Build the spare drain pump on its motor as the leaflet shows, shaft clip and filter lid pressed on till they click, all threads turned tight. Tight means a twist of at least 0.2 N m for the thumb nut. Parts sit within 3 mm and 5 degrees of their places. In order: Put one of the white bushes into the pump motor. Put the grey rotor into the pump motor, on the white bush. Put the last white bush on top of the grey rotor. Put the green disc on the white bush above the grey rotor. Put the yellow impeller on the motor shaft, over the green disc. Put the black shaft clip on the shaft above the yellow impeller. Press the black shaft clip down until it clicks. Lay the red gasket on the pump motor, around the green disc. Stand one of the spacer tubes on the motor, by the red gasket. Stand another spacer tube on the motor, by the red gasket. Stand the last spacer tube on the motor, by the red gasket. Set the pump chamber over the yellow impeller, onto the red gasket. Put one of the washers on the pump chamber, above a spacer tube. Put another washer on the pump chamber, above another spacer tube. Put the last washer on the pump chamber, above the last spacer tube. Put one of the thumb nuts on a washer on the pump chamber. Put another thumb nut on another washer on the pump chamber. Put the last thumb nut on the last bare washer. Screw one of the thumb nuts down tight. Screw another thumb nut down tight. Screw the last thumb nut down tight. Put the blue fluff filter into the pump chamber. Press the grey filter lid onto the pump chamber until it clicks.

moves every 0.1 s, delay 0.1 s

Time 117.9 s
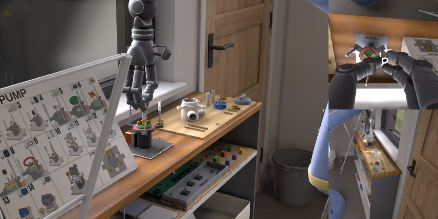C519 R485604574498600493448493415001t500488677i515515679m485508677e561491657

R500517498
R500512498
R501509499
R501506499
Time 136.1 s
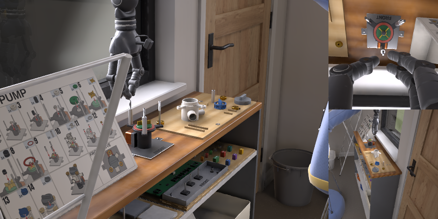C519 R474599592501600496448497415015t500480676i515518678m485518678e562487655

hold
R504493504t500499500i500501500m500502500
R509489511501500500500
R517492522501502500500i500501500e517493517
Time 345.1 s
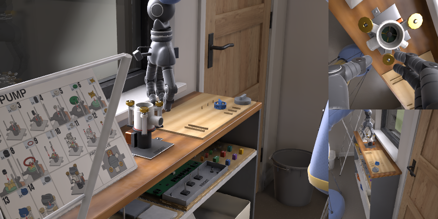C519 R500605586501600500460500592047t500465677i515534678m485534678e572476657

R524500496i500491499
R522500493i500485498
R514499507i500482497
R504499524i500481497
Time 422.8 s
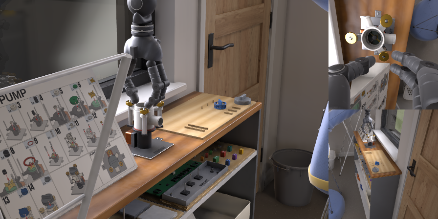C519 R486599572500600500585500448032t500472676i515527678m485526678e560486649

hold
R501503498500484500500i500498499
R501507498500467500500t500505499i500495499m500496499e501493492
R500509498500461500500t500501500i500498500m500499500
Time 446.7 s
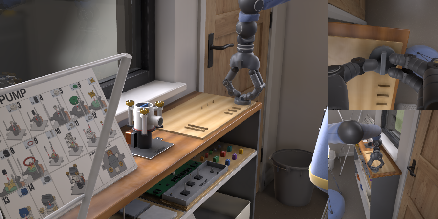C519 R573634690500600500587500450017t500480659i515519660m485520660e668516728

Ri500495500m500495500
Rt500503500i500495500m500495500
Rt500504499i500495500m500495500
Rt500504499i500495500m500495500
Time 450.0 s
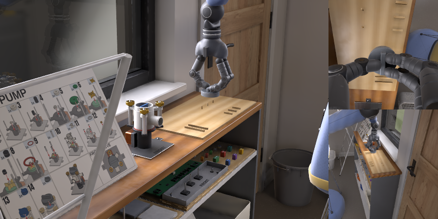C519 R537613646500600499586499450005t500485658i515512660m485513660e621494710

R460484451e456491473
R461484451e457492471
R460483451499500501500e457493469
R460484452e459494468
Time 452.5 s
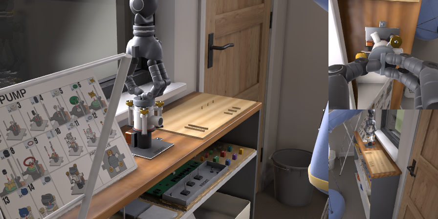C519 R486602584499600495584498446005t500485658i515512660m485513660e565488660

R500504499
R501504499
R501503499
R500503499
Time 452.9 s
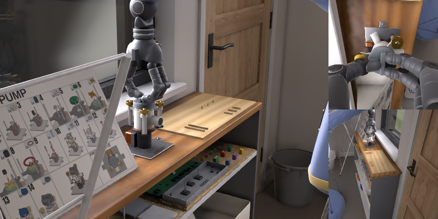C519 R486604584499600496584498446005t500485658i515512660m485513660e564490661

hold
R501500498
hold
hold
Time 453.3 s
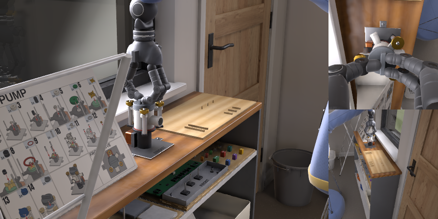C519 R486605584499600496584498446005t500485658i515512660m485513660e564490661

R500501499
R500503499
R501504498
R501505498
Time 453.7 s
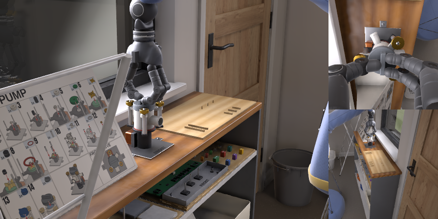C519 R486605584499600496584498446005t500485658i515512660m485513660e563491661

R501506499
R501507499
R501508499
R502508499
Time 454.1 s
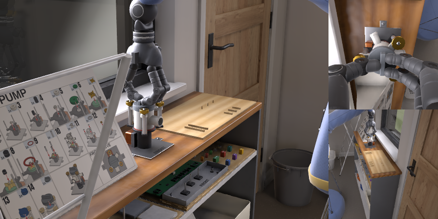C519 R486606584499600496584498446005t500485658i515512658m485512659e563491661

hold
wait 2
R502505499
R502503499e499500498
R501501499e499499498
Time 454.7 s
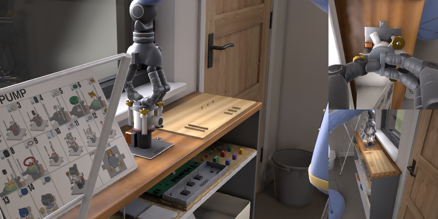C519 R486606584499600496584498446005t500485657i515512658m485512659e563491661

R502499499
R502498499500500500500
R501496499
R501496499
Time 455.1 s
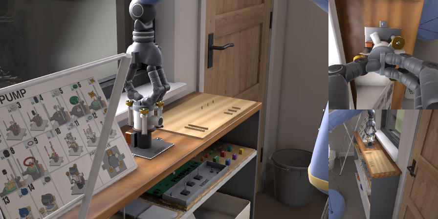C519 R486605584499600496584498446005t500484659i515512659m485512660e563490660

R502496499
Rt500507496i500494497
R501496499
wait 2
Rt500504497i500497498m500497498
Rt500501500i500499500m500499500
Rt500498500i500502500m500502500
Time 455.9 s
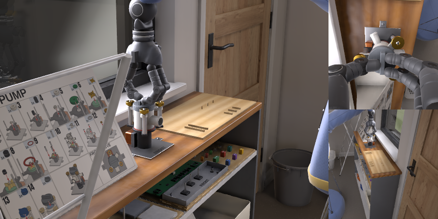C519 R486605584500600496584498446006t500484659i515512660m485512660e563490660

R501497499t500497500i500503500m500503500
Rt500497499i500504499m500504499
Rt500493499i500509500m500508500
Ri500509500m500508500
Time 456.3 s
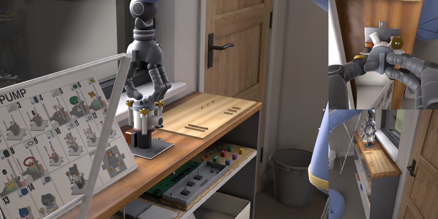C519 R486604584499600496584498446013t500480659i515516660m485516660e564489660

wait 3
Rm500501500
hold
R500498498
R500495498
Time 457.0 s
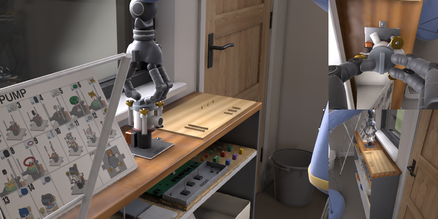C519 R486604584499600496584498446026t500474659i515524660m485523660e564489660

R500491499
R501487499
R501488499
hold
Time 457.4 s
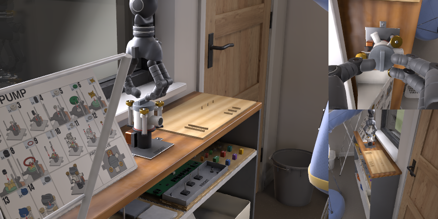C519 R486601584499600496584498446027t500474659i515524660m485524660e565488660

hold
hold
R500499498
R501499499t500496500i500504500m500504500
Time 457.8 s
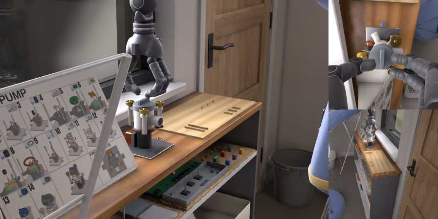C519 R486600584499600496584498446027t500474659i515524660m485524660e565487660

R506496505t500489501i500512502m500512502
R514493513501500500500t500486508i500520515m500520515
R524489524t500478517i500519516m500519516
R532486533501500500500e531489528
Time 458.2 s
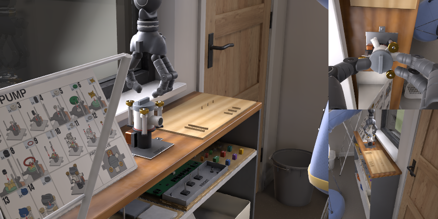C519 R490598588499600497584499446055t500462664i515540670m485540670e568486663

R538482540501500499500i500507505m500508505e540487532
R541481542501500499500i500504502m500504502e544488534
R542481544501500499500e547490534
R541481543e547491531
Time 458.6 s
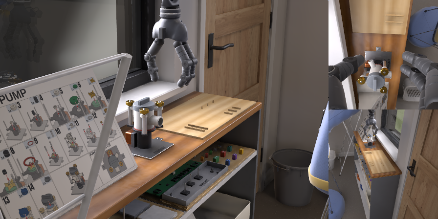C519 R506591606499600498584500446079t500448677i515550678m485550678e585481677

R539482540502500499500e549483521
R535484536e547477511
R526488526e535483506
R516492516501500498500e520494505
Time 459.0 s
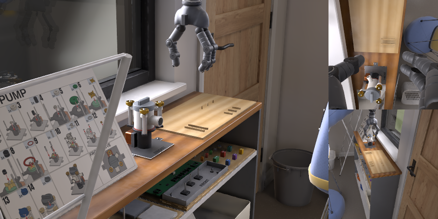C519 R522584624499600499584501446079t500448676i515550678m485550678e607473687

R507496508e507499503
R502498501501500499500
hold
hold
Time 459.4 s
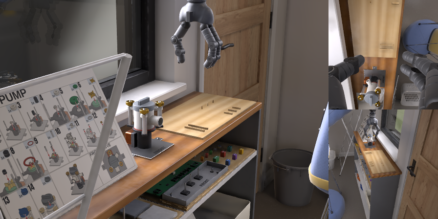C519 R525583627500600500584500446079t500448676i515550678m485550678e612471689

hold
hold
R500499499
hold
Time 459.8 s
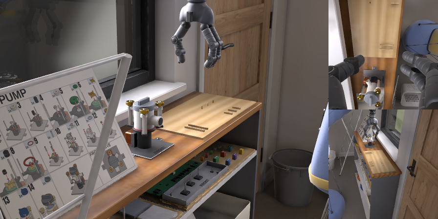C519 R525583627500600500584500446079t500448676i515550678m485550678e612471689

hold
hold
hold
hold
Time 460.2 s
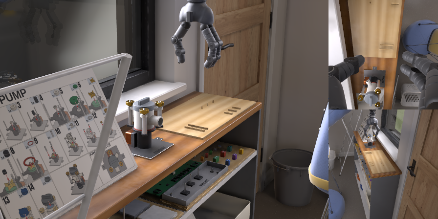C519 R525583627500600500584500446079t500448676i515550678m485550678e612471689

hold
hold
hold
hold
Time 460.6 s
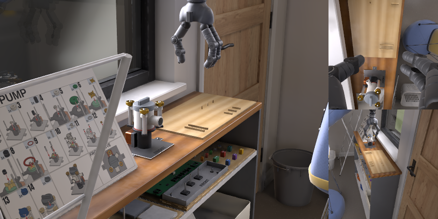C519 R525583627500600500584500446079t500448676i515550678m485550678e612471689

done
